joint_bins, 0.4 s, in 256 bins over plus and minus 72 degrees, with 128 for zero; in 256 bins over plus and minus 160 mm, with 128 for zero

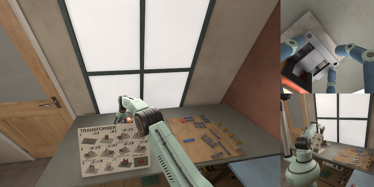R joints -21 64 46 13 67 -31, 619 300 68, -9 21 -97, 69 71 9, 69, tips 0 -55 147, 21 12 143, -36 33 146. Torso joints 321. Base. Camera 57 199 734, 84 -11 -53, -13 -99 0

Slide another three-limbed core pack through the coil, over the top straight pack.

129 128 127 128 129 127 98 128 128 128 128 128 128 128 128 128 128 128 128 128
